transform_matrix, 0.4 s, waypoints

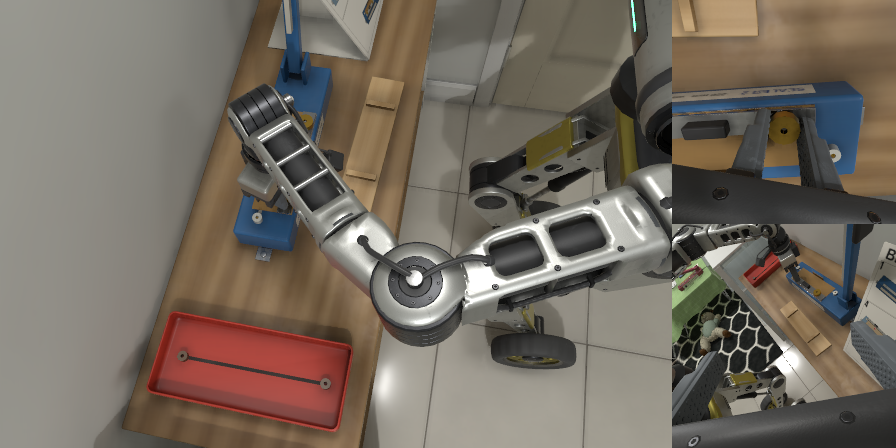R 303 -308 406, 33 79 -52, 83 -50 -23, 110. L 518 128 71, -1 0 -100, 38 93 0, 24. Base. Camera 351 489 847, 10 -38 -92, -99 -11 -6
right matrix: 0.444 0.834 0.329 0.303 0.357 -0.501 0.789 -0.308 0.822 -0.233 -0.520 0.406; gripper: 0.110
left matrix: -0.927 0.376 -0.007 0.518 0.376 0.927 -0.002 0.128 0.006 -0.004 -1.000 0.071; gripper: 0.024
base: 0.000 0.000 0.000

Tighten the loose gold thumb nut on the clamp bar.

right matrix: 0.444 0.833 0.329 0.303 0.357 -0.501 0.789 -0.308 0.822 -0.233 -0.520 0.406
left matrix: -0.909 0.417 -0.012 0.518 0.417 0.909 -0.009 0.128 0.007 -0.013 -1.000 0.071; gripper: 0.019
